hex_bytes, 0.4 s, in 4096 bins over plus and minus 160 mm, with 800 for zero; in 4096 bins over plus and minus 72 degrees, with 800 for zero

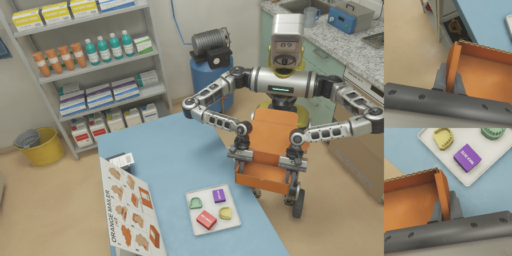R 85 1082 890, -17 88 -44, -93 0 36, 9. L 291 1081 811, -17 88 -43, -93 -1 36, 9. Base. Camera 1165, -8 66 75, 99 11 0

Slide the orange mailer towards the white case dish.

807800802800800800EEA80180B7FE800800800F148387FF753
